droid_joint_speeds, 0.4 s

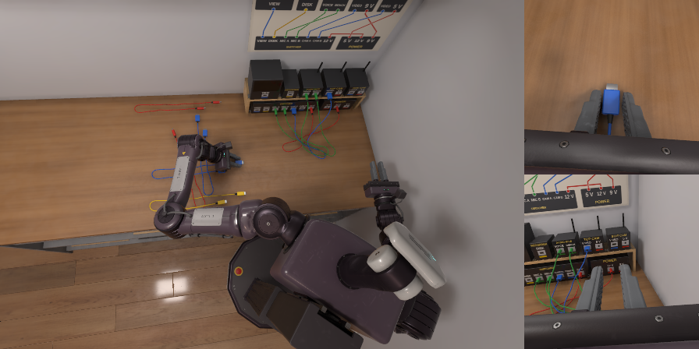R joints 2 30 -34 135 1 -34 25, 489 1 259, 83 56 -9, 56 -83 1, 20. L joints -57 49 51 97 -71 22 11, 286 467 17, 45 -54 -71, -77 -64 0, 25. Torso joints 642. Base. Camera -105 256 1149, 34 8 -94, 54 -83 12

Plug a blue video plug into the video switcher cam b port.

[0.00, 0.00, 0.00, 0.00, 0.00, 0.00, 0.00, 0.82, 0.00, -0.01, 0.00, 0.00, 0.00, 0.01, 0.00, 1.00, 0.000, 0.000, 0.000, 0.000]
